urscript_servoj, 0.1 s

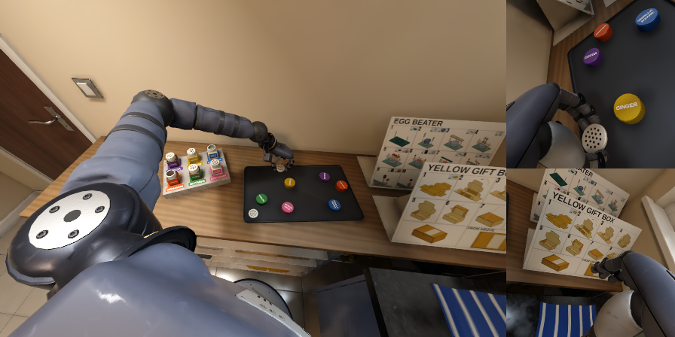R joints 58 105 -33 132 -86 73 -146, 379 -381 370, 0 0 -100, 100 0 0, 96, tips 15 -12 123, 21 106 124, 4 106 125, -13 107 122, -28 104 102. L joints 85 50 -111 91 93 -27 -11, 575 201 71, 1 0 -100, -66 75 -1, 30, tips 15 -22 124, 24 -67 125, 7 -68 125, -10 -41 57, -21 -41 51. Torso joints 838. Base. Head 34 50. Camera 114 42 635, 53 35 -77, 55 -83 0
servoj([1.0187, 1.8320, -0.5704, 2.2985, -1.5067, 1.2726, -2.5431]) # right
rq_move(0) # right
set_thumb([0.015, -0.012, 0.123]) # right
set_index([0.021, 0.106, 0.124]) # right
set_middle([0.004, 0.106, 0.125]) # right
set_ring([-0.013, 0.107, 0.122]) # right
set_little([-0.028, 0.104, 0.102]) # right
servoj([1.4761, 0.8669, -1.9451, 1.5844, 1.6157, -0.4780, -0.1943]) # left
rq_move(174) # left
set_thumb([0.015, -0.022, 0.124]) # left
set_index([0.024, -0.067, 0.125]) # left
set_middle([0.007, -0.068, 0.125]) # left
set_ring([-0.010, -0.041, 0.057]) # left
set_little([-0.021, -0.041, 0.051]) # left
set_torso([0.838])
set_base([0.000, 0.000, 0.0000])
set_head([0.5849, 0.8794])

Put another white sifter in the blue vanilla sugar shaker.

servoj([1.0189, 1.8343, -0.5739, 2.2989, -1.5077, 1.2690, -2.5444]) # right
servoj([1.5483, 1.0188, -2.0177, 1.6913, 1.4407, -0.4672, 0.0641]) # left
rq_move(213) # left
set_thumb([0.016, -0.037, 0.121]) # left
set_index([0.023, -0.061, 0.124]) # left
set_middle([0.006, -0.061, 0.123]) # left
set_ring([-0.010, -0.042, 0.056]) # left
set_little([-0.021, -0.042, 0.051]) # left
set_base([0.000, 0.000, 0.0003])
set_head([0.5839, 0.8793])
